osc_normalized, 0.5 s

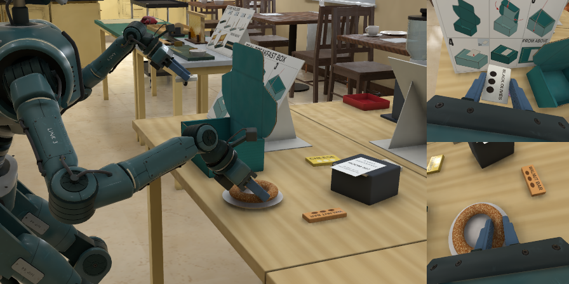R 536 -341 33, 70 8 -71, 11 -99 0, 21. L 498 298 186, 74 -19 -65, -24 -97 1, 47. Base. Camera 126 -1481 543, 24 92 -31, 97 -25 0

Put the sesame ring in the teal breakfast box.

[0.000, -0.002, 0.306, 0.000, 0.000, 0.000, 0.71, 0.000, 0.000, 0.000, 0.000, 0.000, 0.000, 0.22, 0.000, 0.000, 0.000]
